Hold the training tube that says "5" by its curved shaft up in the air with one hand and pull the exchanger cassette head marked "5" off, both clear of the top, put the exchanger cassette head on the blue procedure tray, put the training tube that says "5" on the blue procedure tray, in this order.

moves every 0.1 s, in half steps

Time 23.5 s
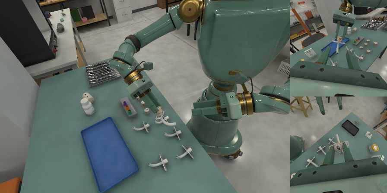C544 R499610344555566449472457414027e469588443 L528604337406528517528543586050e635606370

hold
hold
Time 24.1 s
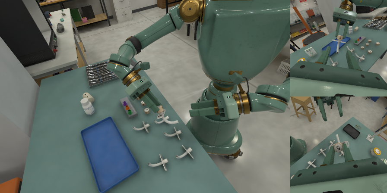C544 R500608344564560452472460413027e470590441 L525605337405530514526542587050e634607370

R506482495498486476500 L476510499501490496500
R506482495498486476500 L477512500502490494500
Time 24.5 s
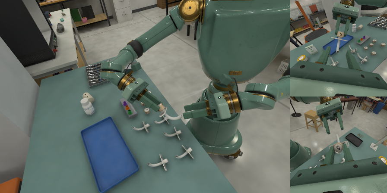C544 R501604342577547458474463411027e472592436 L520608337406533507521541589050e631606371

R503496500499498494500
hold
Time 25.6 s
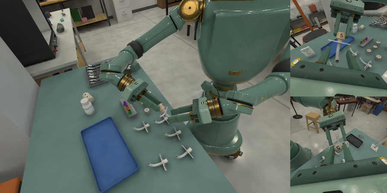C544 R501604342578546458474463411027e472593435 L508613338406532509522540589050e620599373

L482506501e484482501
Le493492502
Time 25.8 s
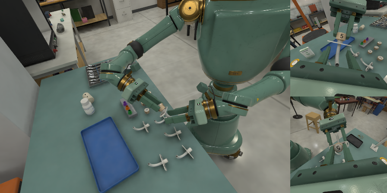C544 R501604342578546458474463411027e472593435 L505614338406532508521540589050e618597373

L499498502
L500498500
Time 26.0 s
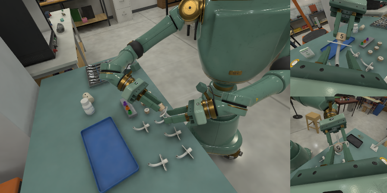C544 R501604343578546458474463411027e472593435 L505614338406532508521540589050e617597374

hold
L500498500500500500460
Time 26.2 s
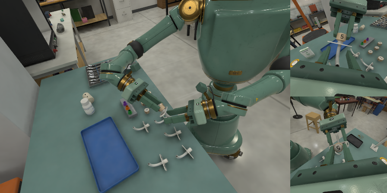C544 R501604342578546458474463411027e472593435 L505614338406532508521540589050e617597374

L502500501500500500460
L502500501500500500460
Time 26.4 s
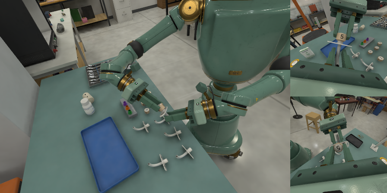C544 R501604343578546458474464411027e472593435 L505614338406532508521540589011e617597374

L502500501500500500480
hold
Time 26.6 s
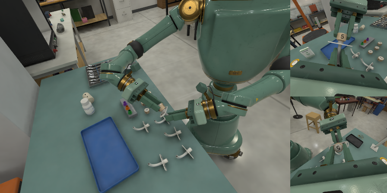C544 R501604343578547458474464411027e472593435 L505614338406532508521540589010e617597374

hold
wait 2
R500498500499500502513
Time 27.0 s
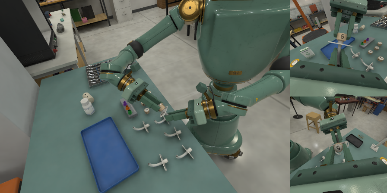C544 R501604343578547458474464411027e472593435 L505614338406532508521540589010e617597374

hold
hold
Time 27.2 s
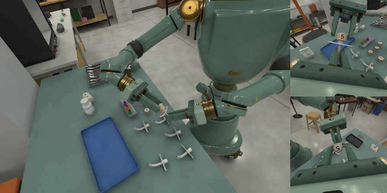C544 R501604342578547458474463411040e472593435 L505614338406532508521540589010e617597374

hold
R502502501502502507500
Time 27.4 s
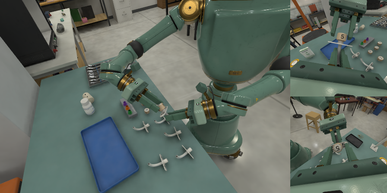C544 R501604342578547458474463411040e472593435 L505614338406532508521540589010e617597374

R506504499504506518500 L500498500
R507502498505506526500
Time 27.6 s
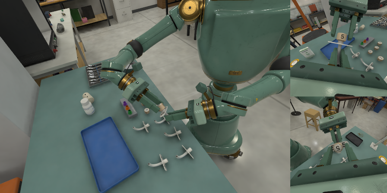C544 R501605342574552457475463411040e471592436 L505614338406532508521540589010e617597374

R507502498506506529500
R504502498506508532500
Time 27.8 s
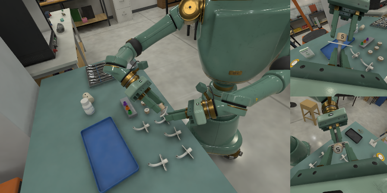C544 R502605342567561457477462410040e471590435 L505614338406532508521540589010e617597374

R504502498506508532500
R503500500505506524500
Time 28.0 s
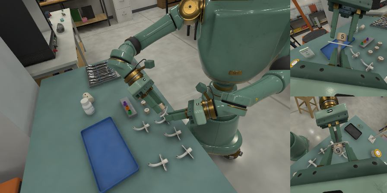C544 R502606342557569457479462410040e470587435 L505614338406532508521540589010e617597374

R502500501
hold
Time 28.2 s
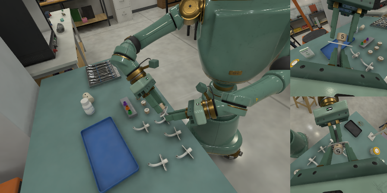C544 R503606342554572457479462410040e469586435 L505614338406532508521540589010e617597374

hold
R502498501500500500460
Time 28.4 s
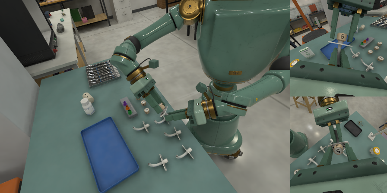C544 R502606342554572457479462410040e469586435 L505614338406532508521540589010e617597374

hold
hold
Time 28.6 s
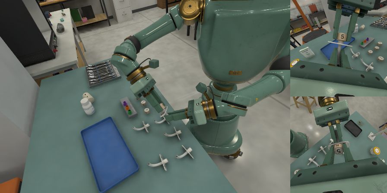C544 R503606342554573457479462410027e469586435 L505614338406532508521540589010e617597374

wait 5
R503498500
hold
hold
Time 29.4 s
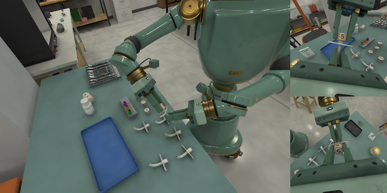C544 R503606342554573457479462410027e469586435 L505614338406532508521540589010e617597374

hold
R496492505
R491486508
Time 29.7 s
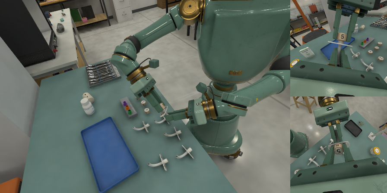C544 R503605342554573457479462410027e469586435 L505614338406532508521540589010e617597374

R486480512
R482474514
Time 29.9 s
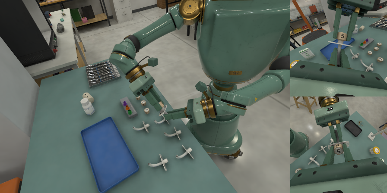C544 R502604343554573457479462410027e469585436 L504613339405531509521540589010e617597374

R476464519 L506506495
R474464521
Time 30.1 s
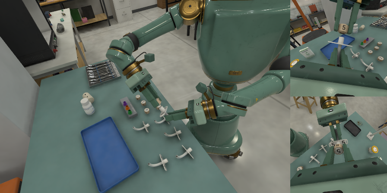C544 R499600345554572457479462410027e468583437 L505614338406532508521540589010e617597374

R484478515
R495494506
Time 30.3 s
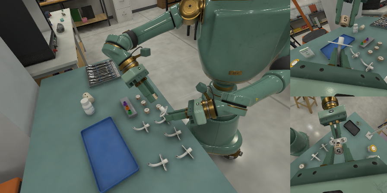C544 R497598346554572457479461410027e467581439 L505614338406532508521540589010e617597374

hold
hold
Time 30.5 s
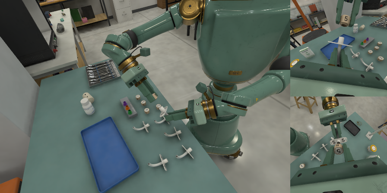C544 R497598347554572457479462410027e467580439 L505614338406532508521540589010e617597374

R466532505508502509500
R434564508516504519500
